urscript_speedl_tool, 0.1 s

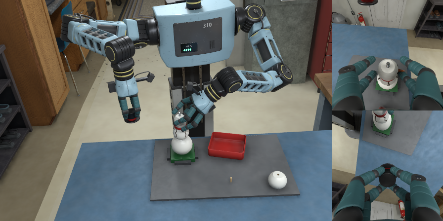R -167 605 918, 0 100 0, 28 0 -96, 10, tips 19 -13 130, 19 13 130, -19 7 130, -19 -7 130. L -11 691 984, -79 62 -7, -9 0 100, 50, tips 19 33 131, 19 -33 131, -19 -33 131, -19 33 131. Camera 863, -5 55 83, 100 8 0

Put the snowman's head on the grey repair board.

speedl(in_tool([0.000, 0.000, 0.000, 0.00, 0.00, 0.00]), a=5) # right
rq_move(255) # right
set_thumb([-0.009, -0.010, 0.000]) # right
set_index([0.000, 0.000, 0.000]) # right
set_middle([0.000, 0.000, 0.000]) # right
set_ring([0.000, 0.000, 0.000]) # right
speedl(in_tool([0.000, 0.000, 0.000, 0.00, 0.00, 0.00]), a=5) # left
rq_move(163) # left
set_thumb([0.000, 0.000, 0.000]) # left
set_index([0.000, 0.000, 0.000]) # left
set_middle([0.000, 0.000, 0.000]) # left
set_ring([0.000, 0.000, 0.000]) # left
